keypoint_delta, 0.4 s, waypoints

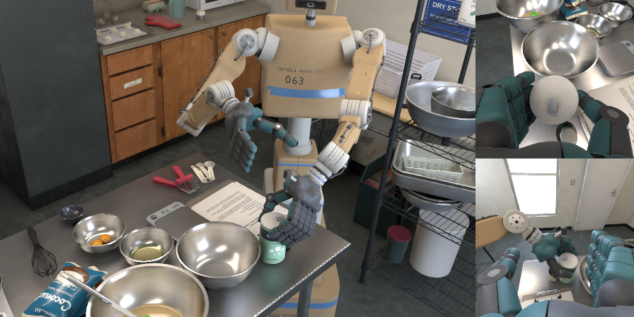R 117 799 1355, 57 31 -76, -80 0 -60, 143, tips 0 -87 181, 43 82 184, 14 82 184, -14 82 184, -43 82 184. L 140 988 1224, -62 71 -34, -49 0 87, 73, tips 0 51 180, 43 -49 183, 14 -49 183, -14 -49 183, -43 -49 183. Camera 1113, 2 53 85, 100 -3 0

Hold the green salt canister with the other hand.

R532519483482499486516500514t500512499i500488500m500488500r500488500l500488500 L550443485496486475489491505t500478497i500510499m500511499r500511499l500510499
